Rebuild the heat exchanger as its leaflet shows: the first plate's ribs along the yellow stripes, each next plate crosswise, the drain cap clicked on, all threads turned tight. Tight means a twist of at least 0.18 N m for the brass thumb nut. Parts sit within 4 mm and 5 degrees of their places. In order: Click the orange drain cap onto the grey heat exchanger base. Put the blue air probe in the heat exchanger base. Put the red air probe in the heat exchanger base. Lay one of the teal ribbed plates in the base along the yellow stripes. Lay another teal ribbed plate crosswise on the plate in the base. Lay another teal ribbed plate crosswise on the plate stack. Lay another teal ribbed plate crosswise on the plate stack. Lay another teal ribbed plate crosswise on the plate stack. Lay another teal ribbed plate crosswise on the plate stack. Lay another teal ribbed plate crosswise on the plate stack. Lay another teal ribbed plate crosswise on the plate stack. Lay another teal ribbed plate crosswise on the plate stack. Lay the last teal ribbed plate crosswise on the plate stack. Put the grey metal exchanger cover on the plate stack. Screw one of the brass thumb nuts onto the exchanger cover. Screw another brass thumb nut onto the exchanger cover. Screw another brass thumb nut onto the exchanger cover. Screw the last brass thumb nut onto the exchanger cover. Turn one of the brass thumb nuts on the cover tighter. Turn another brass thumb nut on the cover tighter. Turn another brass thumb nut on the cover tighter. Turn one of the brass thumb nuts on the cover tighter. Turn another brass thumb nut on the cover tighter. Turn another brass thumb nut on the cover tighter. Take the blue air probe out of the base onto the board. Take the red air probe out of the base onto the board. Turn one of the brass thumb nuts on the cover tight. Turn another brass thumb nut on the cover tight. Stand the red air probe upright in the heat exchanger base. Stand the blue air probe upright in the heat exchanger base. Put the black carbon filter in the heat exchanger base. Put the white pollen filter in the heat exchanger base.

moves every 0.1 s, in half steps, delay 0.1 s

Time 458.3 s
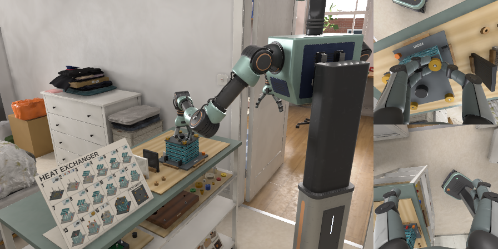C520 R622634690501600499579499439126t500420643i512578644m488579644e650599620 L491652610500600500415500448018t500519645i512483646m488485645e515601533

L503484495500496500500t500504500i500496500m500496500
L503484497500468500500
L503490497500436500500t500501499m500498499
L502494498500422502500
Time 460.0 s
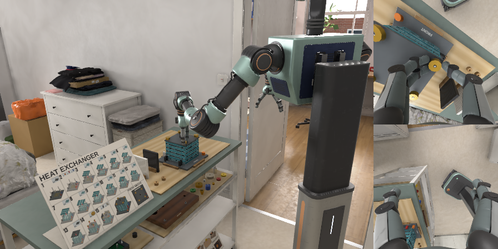C520 R622634690501600499579499439126t500420643i512578644m488579644e650599620 L492652609500600501488501401020t500519646i512481647m488482647e515601533

Lt500480490i500514494m500514494
Lt500479490i500515494m500516494
Lt500479490i500516494m500516494
L503502497498506500500i500515495
L501502496498514500500
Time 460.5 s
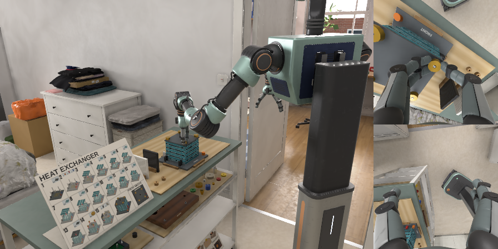C520 R622634690501600499579499439126t500420643i512578644m488579644e650599620 L492652609500600501488501401016t500517644i512484645m488484645e515601533

L501502496500518500500
L503502497500518500500
L503502497498516500500
L503502497498516500500
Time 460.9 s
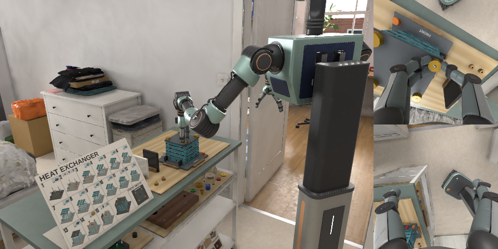C520 R622634690501600499579499439126t500420643i512578644m488579644e650599620 L492652609500600501478501403016t500517644i512484645m488485645e515601533

L503502497498518500500
L503502495498518500500
L503502495500518502500
L503502495500518502500t500480491i500516494m500513495
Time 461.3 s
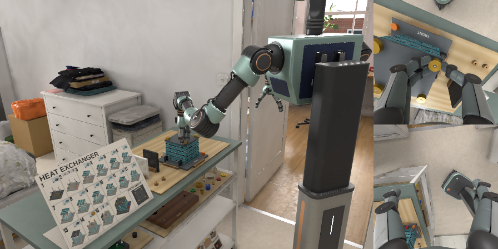C520 R622634690501600499579499439126t500420643i512578644m488579644e650599620 L491652609501600500467501406015t500516644i512483645m488486645e515601533

L503502495498518500500
L503502495498518500500
L503502495500518500500
L505502495500518500500
